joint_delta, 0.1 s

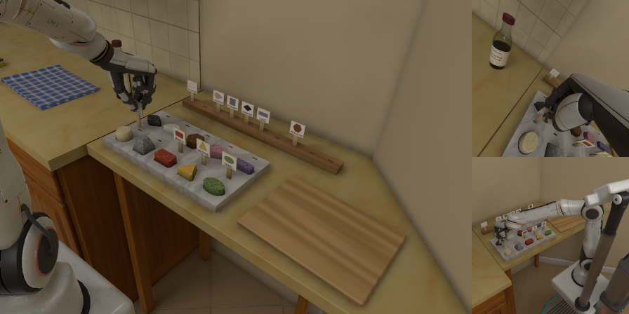R joints -39 4 113 -56 45 60, 561 298 113, 8 0 -100, 100 -4 8, 0, tips 21 56 176, 34 77 178, 9 77 178, -15 61 79, -31 59 72. Torso joints 484. Base. Camera -27 -471 604, 67 46 -58, 59 -80 4

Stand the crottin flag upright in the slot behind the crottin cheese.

R499500503494497505500t501510497i499496498m500496498r500500500l501500501 B500500500
